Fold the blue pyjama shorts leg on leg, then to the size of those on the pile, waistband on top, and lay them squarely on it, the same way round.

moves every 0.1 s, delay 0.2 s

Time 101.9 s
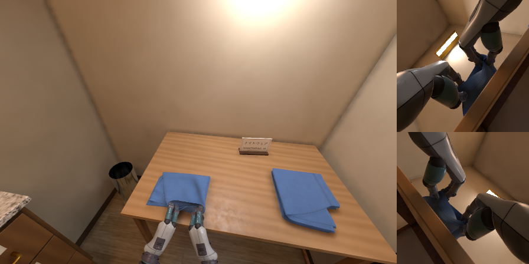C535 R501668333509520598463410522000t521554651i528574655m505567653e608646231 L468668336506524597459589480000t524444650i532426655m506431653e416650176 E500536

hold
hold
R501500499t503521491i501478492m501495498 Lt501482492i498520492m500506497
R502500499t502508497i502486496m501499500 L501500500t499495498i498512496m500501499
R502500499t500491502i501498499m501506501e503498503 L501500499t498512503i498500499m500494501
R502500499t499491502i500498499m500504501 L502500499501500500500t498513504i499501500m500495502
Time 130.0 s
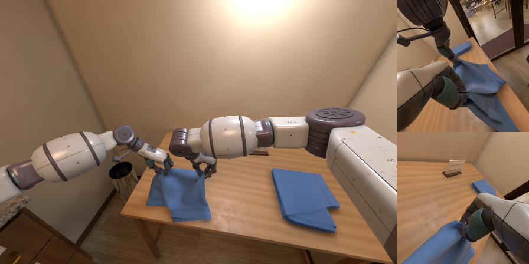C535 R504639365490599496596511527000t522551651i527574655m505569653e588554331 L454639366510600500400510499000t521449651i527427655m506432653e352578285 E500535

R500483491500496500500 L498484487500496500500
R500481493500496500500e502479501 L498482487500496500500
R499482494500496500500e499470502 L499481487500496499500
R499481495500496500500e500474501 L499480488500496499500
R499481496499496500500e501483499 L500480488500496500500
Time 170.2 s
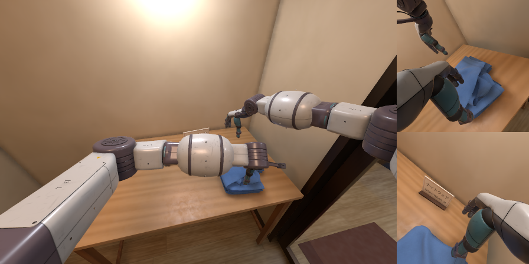C535 R554626440500600500464500593098t521498653i530617655m505617655e617546318 L554640367500600500485500401084t521494653i530390655m506390655e435579332 E500535

L509506504500517500500t500499500i500501500m500501500
L509505504500516499500
L508506504500516499500t500498500i500501500m500501500
L508506503500517499500m500501500e496496500
L509506504500516499500i500501500m500501500e498495501
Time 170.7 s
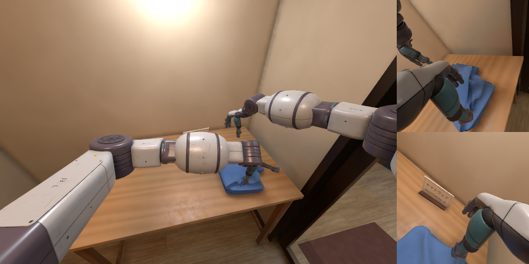C535 R554626439500600500464500593098t521498653i530617655m505617655e617546318 L559643368499600500456500410082t521493653i530391655m506391655e433577333 E500536

L509506504500516499500m500501500e499496501
L509508502500516499500t500499500i500502500m500501500e500498501
L509506503500516499500m500501500
L509507503500515499500t500498500m500502500
L508508503500515500500m500501500
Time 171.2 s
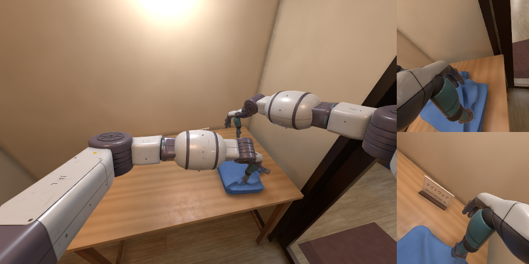C535 R554626439500600500464500593098t521498653i530617655m505617655e617546318 L564646370500600501431500428079t521492653i530393655m506392655e433575333 E500536

L507508503500515500500i500501500m500501500
L507507503500514499500
L507507502499513499500t500499500
L506506502499511500500m500501500
L505504502500508500500
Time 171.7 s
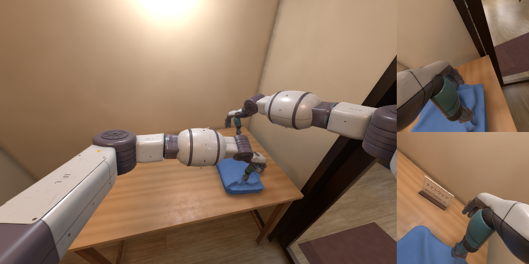C535 R554626440500600500464500593098t521498653i530617655m505617655e617546318 L568650372500600501414500450076t521490653i530394655m506394655e435573334 E500535

L503504501500505500500e504497501
L502503500500504500500
hold
L500500500
hold
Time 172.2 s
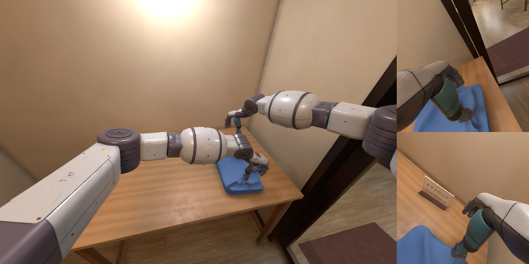C535 R554626440500600500464500593098t521498653i530617655m505617655e617546318 L570652372500600500408500461075t521490653i530394655m506394655e439572335 E500535

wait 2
L500501500
L500502500500500499500
L499503501
L499504501
L499504501500501499500
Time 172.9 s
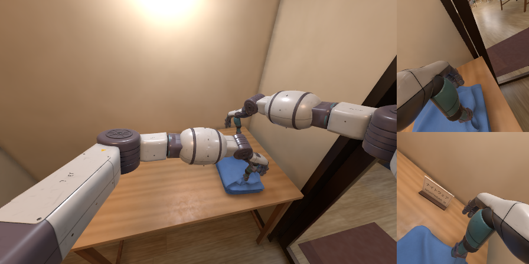C535 R554626440500600500464500593098t521498653i530617655m505617655e617546318 L570653372500600500408500461075t521490653i530394655m506394655e438573334 E500535

L500505501
L499505501501500499500
L499505501501500499500
L499505500
L500505501500501499500
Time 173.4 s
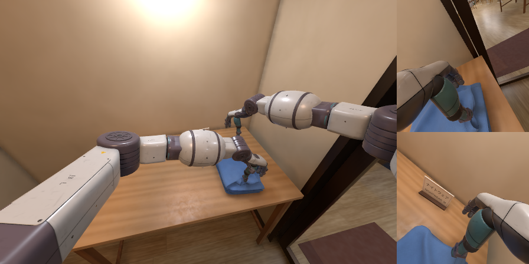C535 R554626440500600500464500593098t521498653i530617655m505617655e617546318 L570655373502600501408502461075t521490653i530394655m506394655e438575334 E500536

L500506500
L500506500
L500506500
L500505500
L499506499
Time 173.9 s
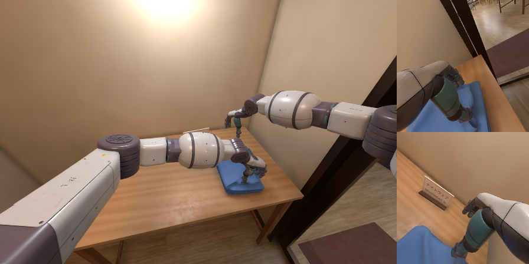C535 R554626439500600500464500593098t521498653i530617655m505617655e617546318 L570658373503600501407503462075t521490653i530394655m506394655e437577333 E500535

L499506500
L500505500
L500504500
L500505500
L500505500
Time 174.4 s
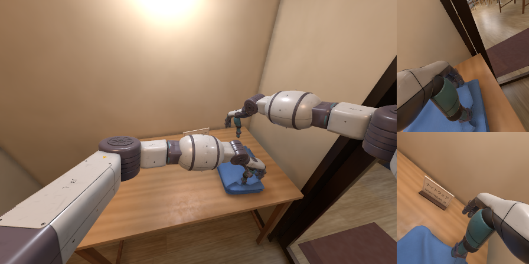C535 R554626440500600500464500593098t521498653i530617655m505617655e617546318 L570661373503600501407503462075t521490653i530394655m506394655e438579333 E500535

L500503500
L500503500
hold
L500500500
Lt500500501
hold
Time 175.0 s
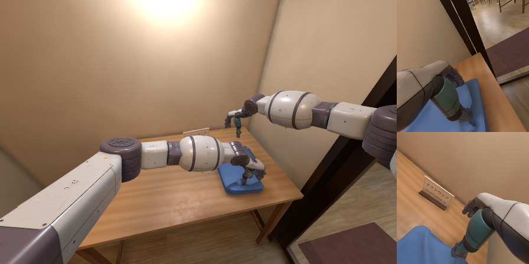C535 R554626440500600500464500593098t521498653i530617655m505617655e617546318 L570662373503600501407503462075t521490653i530394655m506394655e438580333 E500535

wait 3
Lt500501500
L500502500t500498500i500503500m500502500
L500502500500500501500t500494500i500505500m500503500
L501502500499500502500t501492499i500506500m500503499
Lt500494499m500503499
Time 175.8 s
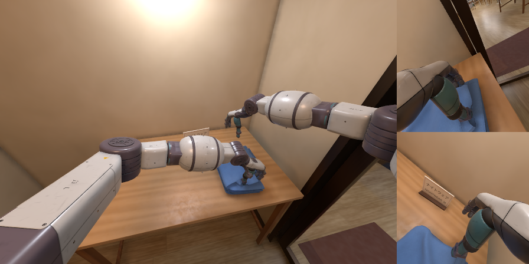C535 R554626440500600500464500593098t521498653i530617655m505617655e617546318 L570662373502600501407503462073t521489654i530396655m506395655e438579332 E500536

L501502500i500503500m500503500
L500502500500500500500t500497500i500503500m500504500
L499501500t500499500i500501500m500501500
L499501499i500499500
L498501499t500505500i500494500m500496500
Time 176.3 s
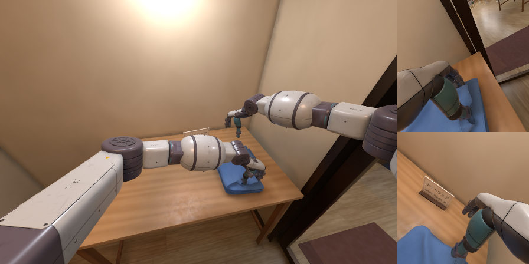C535 R554626440500600500464500593098t521498653i530617655m505617655e617546318 L570662373501600500407500462063t521484653i530401655m506400654e440579333 E500536

L498501499t500502500i500498500m500500501
L498501499t500505501i500496500m500497501
L498501499t500503500i500499500m500499500
L497501499t500507500i500495500m500495500
L497502499t500505500i500498500m500498500
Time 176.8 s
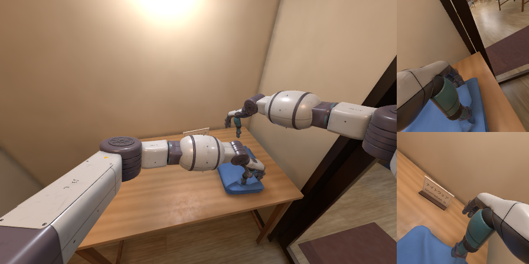C535 R554626440500600500464500593098t521498653i530617655m505617655e617546318 L569662373501600500407501462070t521487653i530396655m506396655e438579333 E500536

L497502499t501508500i500497500m499495500
L498501499t501505500
L497501499t501508500i500495500m500493500
Lm500495500
L497501499t501508499i500493500m500493500
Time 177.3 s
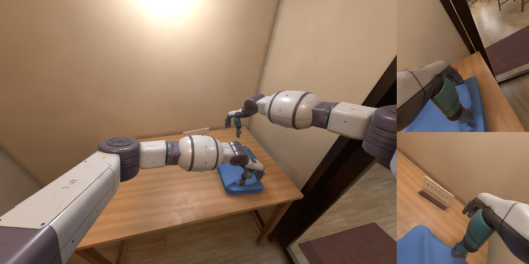C535 R554626440500600500464500593098t521498653i530617655m505617655e617546318 L568662372501600500407501462081t521493653i530392655m505391654e437579333 E500535

Lt500507499i500494500m500494500
L498501499t500509499i500491499m500491500
L498501499i499494499m500494500
L498501499t500507499i499494499m500492499
L498501499i500500501m500495500
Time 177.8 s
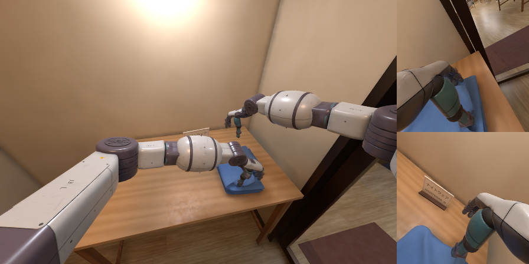C535 R554626440500600500464500593098t521498653i530617655m505617655e617546318 L566662371501600500407501462103t521504653i530381654m505381654e436579332 E500535

L498501499t501507500i500498501m501492500
L498501499t501504500i500501500m501496500
L498501499t501505499i500498500m500494500
L498501499t500503499i501496500m500495500
L498501499t500506498i501493499m500492500
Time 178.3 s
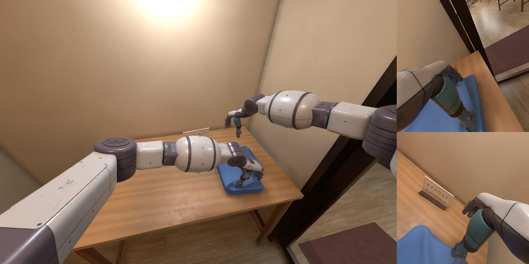C535 R554626440500600500464500593098t521498653i530617655m505617655e617546318 L565663371501600500407501462117t522513652i529378654m506373654e434579332 E500535

L498501500t500506498i501493498m500492499
L499500500i500494498
Lt500501499i500497499m500498500
L500500500i499501501m500501501
Lt500498500m500504501
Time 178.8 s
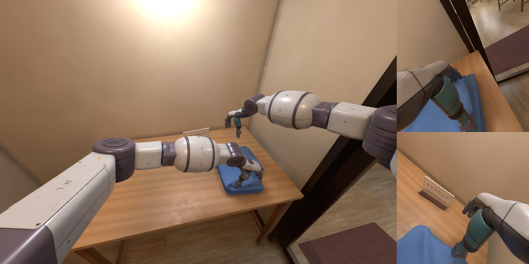C535 R554626440500600500464500593098t521498653i530617655m505617655e617546318 L564663371501600500407501462119t522519650i530368652m506364653e433579332 E500535

Lt500498501m500505500
Lt500497501i500501500m500505500
Lm500504500
Lt500498501
Li500496499
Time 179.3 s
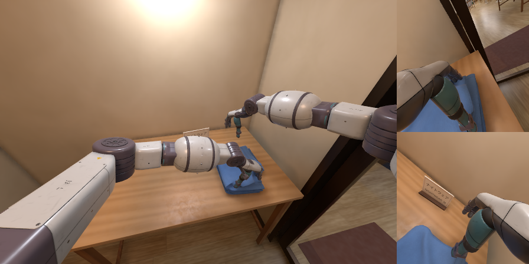C535 R554626440500600500464500593098t521498653i530617655m505617655e617546318 L564663371501600500407501462119t522515651i529373654m506368654e433579332 E500535

Li501494498
Li501494498m499502501
Li501495498
L500500500i500497499
L501499500499500502500i500499500
L501498501498500505500
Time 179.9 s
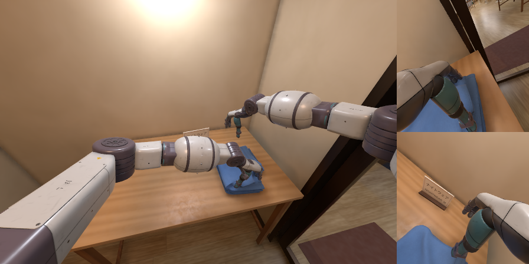C535 R554626440500600500464500593098t521498653i530617655m505617655e617546318 L564663371501600500407501462119t522514652i530371654m506370655e433579332 E500535

L502497501497500507500m500501500
L502496501497500508500t500499500i500503501
L503497501497499507500t500498501i500504502
L503498501498499505500t500490503i499511502m500505500
L503499501499500503500t500483504i499514503m500508501
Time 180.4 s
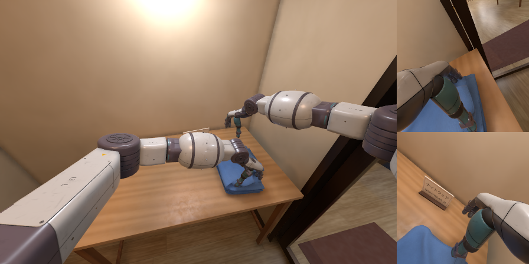C535 R554626440500600500464500593098t521498653i530617655m505617655e617546318 L565661371492600497408492463119t522513652i530370654m505370654e438576334 E500535

L503501502t500479504i500513502m501509501
L503501502t500504499i501490497m500501500
L502502501500500500500t500508497i501487496m500502499
L502503501501500499500m500504499
L502503501501500498500t500501498i500494497
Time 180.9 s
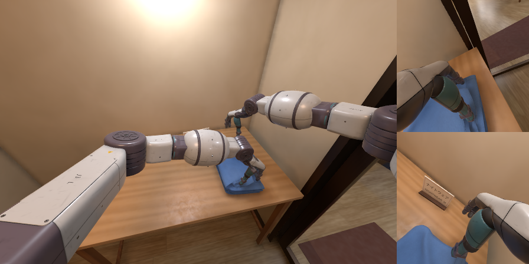C535 R554626440500600500464500593098t521498653i530617655m505617655e617546318 L566660371488599495408487462092t522496656i530389658m506377655e443574334 E500535

L502503501501500497500t500497500i500499498m500504501
L501504501502500495500t500494501i500497499
L500504500503500494500t500479501i500506501m500509500
L498505500502500494500t501470500i499515503m500511500
L498504500502500495500t501477500i499513502
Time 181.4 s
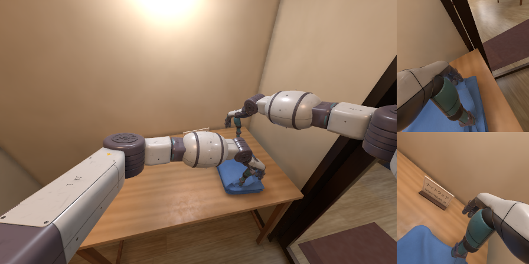C535 R554626440500600500464500593098t521498653i530617655m505617655e617546318 L567661372494600497408493462100t522501654i530380655m506383655e441577333 E500536

L499503500502500496500t500490498i500509499m500508499e492504498
L499503499t500498498i500506497m500508499
L500503499500500499500t499502499i501502498m500507500
Lt499502500i500501499m500506501
Lt500501500i500501499m500505500
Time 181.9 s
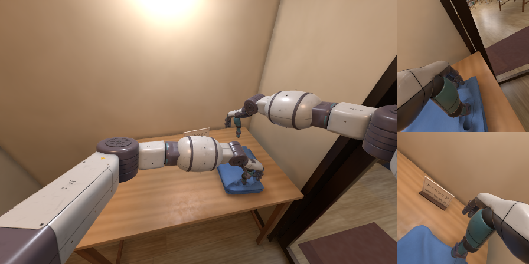C535 R554626440500600500464500593098t521498653i530617655m505617655e617546318 L567662372501600501407502462059t522476653i529396656m506396654e436580332 E500535

Lt500501500m500504500
L500502500500500499500m500503500
Lm500503500
hold
L500502500500500499500
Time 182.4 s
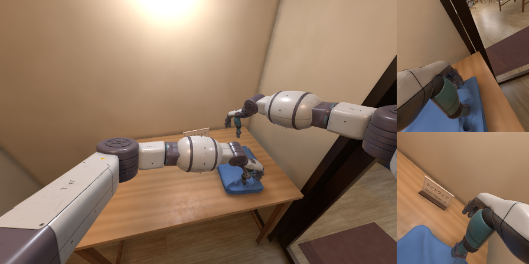C535 R554626440500600500464500593098t521498653i530617655m505617655e617546318 L567662372502600500407502462057t521477653i530397654m506404654e436580332 E500535

L499502500t500506501i500498501m500496501
L498502499t500503500i500503500m500498500
L498503499t500508501i500502500m500494500
L498503499t500505501i500504500m500497500
L497503499t500510501i500499500m500494500
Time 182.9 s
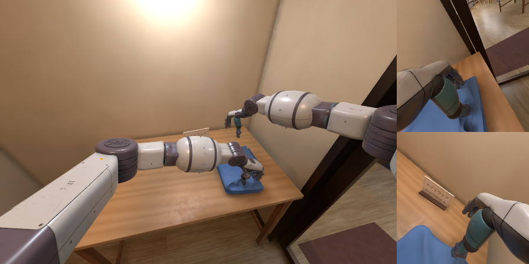C535 R554626440500600500464500593098t521498653i530617655m505617655e617546318 L567662372503600500407503462058t521478653i529398655m506403654e435580332 E500535

L497503499t500507500i500501500m500499500
L497503499t500511500i500498500m500497500
L497503499t500509500i500501500m500501500
L496503499t501512500i500497500m500498500
L496503499t501509500i500499500m499500500
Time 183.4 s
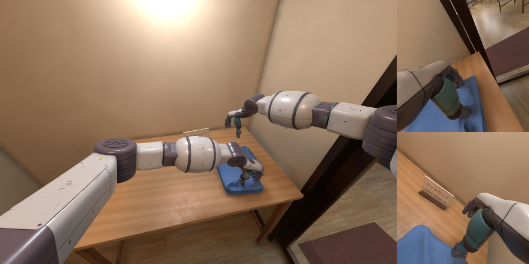C535 R554626440500600500464500593098t521498653i530617655m505617655e617546318 L566662371503600500407502462066t521484653i529398655m506397654e434580332 E500535

L496503499t501512499i500496500m500496500
L497503499t500509500i500499500m500499500
L497503499t500511499i500496500m500496500
L497503499t500512499i500493500m500493500
Lt501515499i500490500m500490500
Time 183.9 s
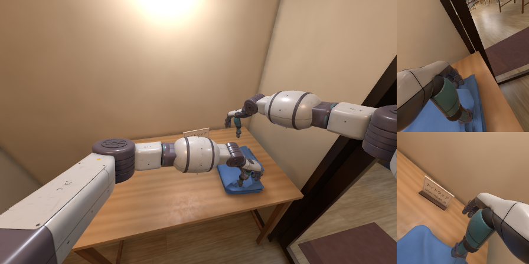C535 R554626440500600500464500593098t521498653i530617655m505617655e617546318 L565662371502600500407502462078t521493653i530395655m506395654e433580332 E500535

Lt501516499i500490500m500488500
Lt501517498i500490500m500485500
Lt501516496i500492500m500483499
Lt501514494i500490499m500482498
Lt501511495i500492499m501486498
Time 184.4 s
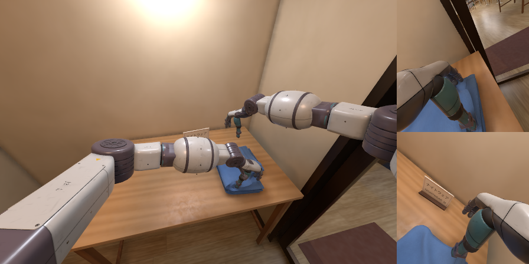C535 R554626440500600500464500593098t521498653i530617655m505617655e617546318 L564663371502600500407502462115t521514652i530380655m506377655e433580332 E500535

Lt501506497m501492499
Lt501501499m500504501
Lt501496502m499508502
Lt502494502
Lt502492503
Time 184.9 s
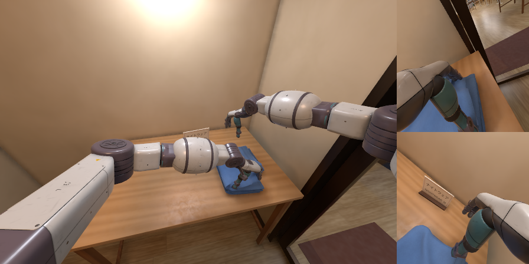C535 R554626440500600500464500593098t521498653i530617655m505617655e617546318 L564663371503600500407503462119t523524647i530371654m506365653e432581331 E500536

Lt501492502m500502500
Lt500491503
Lt499491503
Lt500490503
L500501500t500490502
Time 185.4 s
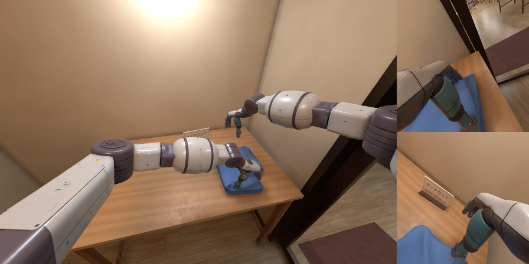C535 R554626440500600500464500593098t521498653i530617655m505617655e617546318 L564663371503600500408503462119t524515651i530372654m506370654e432581332 E500536

Lt500491502
Lt499494501
Lt499498500
Lt499500499
hold
Lt499499500
hold
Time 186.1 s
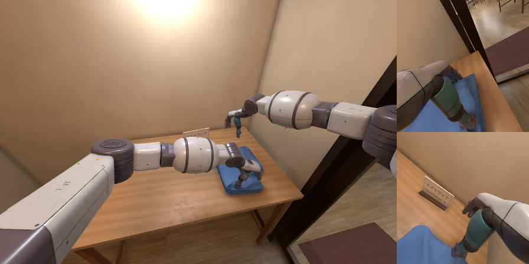C535 R554626440500600500464500593098t521498653i530617655m505617655e617546318 L564663371502600500408502462118t524509652i530372654m506370654e432580332 E500535

hold
L500498500
L500495500
L500490501
L500485500
L500482500500499500500t499503501
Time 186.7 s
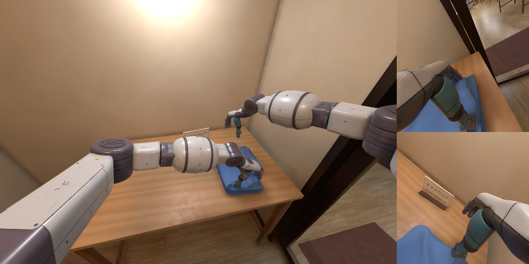C535 R554626440500600500464500593098t521498653i530617655m505617655e617546318 L564661370503600500408503462117t523509652i530372654m506370654e432580332 E500535

L500482499500498500500t499504500
L498483500500493500500t499504499
L497485501500488500500e495494501
L494487501499485501500t500502500
L492487502500484501500
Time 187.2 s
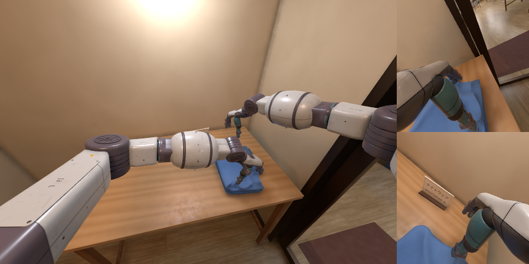C535 R554626440500600500464500593098t521498653i530617655m505617655e617546318 L564652371503600501411503455119t522512652i530372654m506370654e430577332 E500535

L491489502500484500500
L490490502500485500500
L489491503500485501500
L488492503500485501500e496499500
L488493502499485501500e497498500
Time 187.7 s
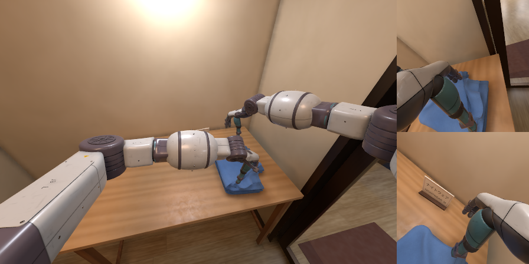C535 R554626440500600500464500593098t521498653i530617655m505617655e617546318 L559646372502600501427502431119t522514652i530372654m506370654e426577332 E500535

L488493503499485501500e498500500
L490493503500484501500e500501500
L490495502500484501500
L490494502500484501500
L490494503500484500500
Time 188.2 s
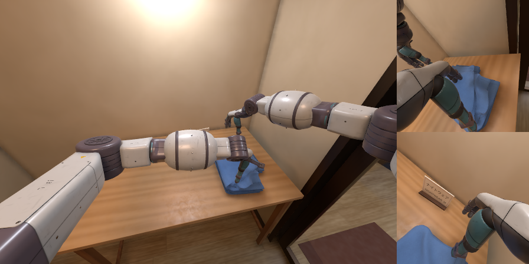C535 R554626439500600500464500593098t521498653i530617655m505617655e617546318 L552642373501600500451501413119t522514652i530372654m506370654e424577331 E500535

L489495503500483500500
L489496503500483501500e504500500
L489496502500484501500e505498501
L489495503500484501500
L488497503500484501500
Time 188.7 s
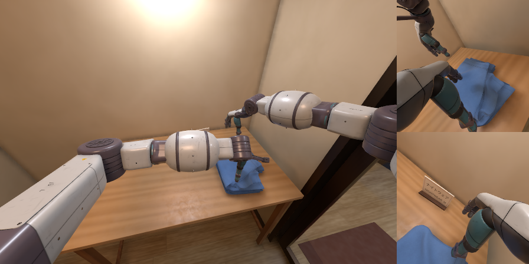C535 R554626440500600500464500593098t521498653i530617655m505617655e617546318 L546639375502600500480501402119t522514652i530372654m506370654e425579331 E500535

L489497503500485501500
L490497503500487501500
L491498502500488501500
L492499502500490500500e504500501
L494500502499492500500
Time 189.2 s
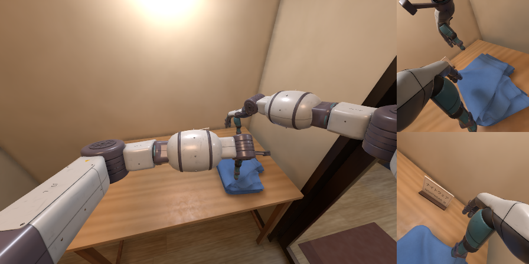C535 R554626440500600500464500593098t521498653i530617655m505617655e617546318 L540637377501600501508501400119t522514652i530372654m506370654e427580331 E500535

L496500502499494501500
L497499501500496501500
hold
hold
hold
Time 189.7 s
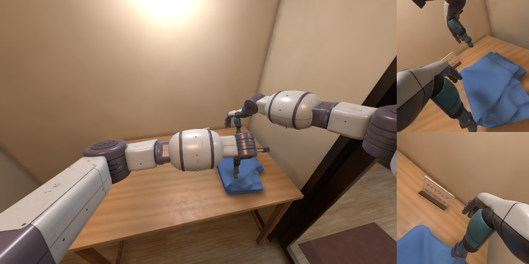C535 R554626439500600500464500593098t521498653i530617655m505617655e617546318 L538636377501600500520500402119t522514652i530372654m506370654e428581331 E500536

R502502499i500501500m501501500
R505504498t501499500i500502500m501502500
R509507496500501500500m500502500
R512509494t500498500i500502500m500502500
R514512492500501500500
R516513491t500498500i500502500m500502500
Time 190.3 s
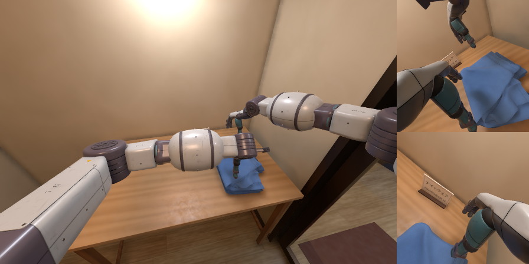C535 R556628438500600500465500594101t521497653i530619655m506619655e618546317 L538636377501600500520500402119t522514652i530372654m506370654e429581331 E500536

R516514491500501500500
R516514491t500498500i500501500m500502500
R515515491500501500500e510502492
R514515490t500498500i500502500m500502500
R514515490499502500500
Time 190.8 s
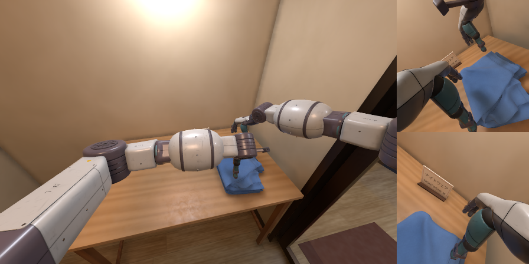C535 R565635433500600501466499594107t521494653i530622655m506621655e624549313 L538636377501600500520500402119t522514652i530372654m506370654e429581331 E500536

R513515489t500498500i500502500m500502500
R512515489500501500500
R513515489t500499500i499501500m500502500
R512515489500501500500
R510516488500502500500t500499500i500501500m500502500
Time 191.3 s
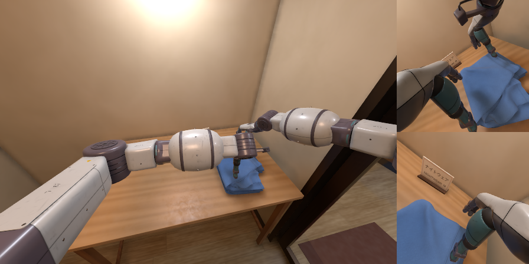C535 R572643428500600500469500595113t521491653i530625655m506624655e630551308 L538636377501600500520500402119t522514652i530372654m506370654e429581331 E500536

R510516488
R510515489500501500500t500499500i500501500m500502500e507502493
R508513490500501500500
R506511492500501500500
R504509494
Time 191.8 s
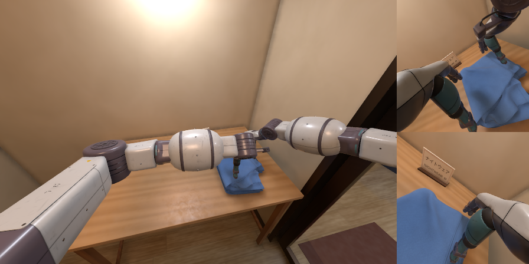C535 R577651422500600500471500596116t521490653i530626655m506626655e634554304 L537636377501600500520500402119t522514652i530372654m506370654e428581331 E500535

R503505496
hold
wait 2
R500501500
R500503500
R500504500500501501500
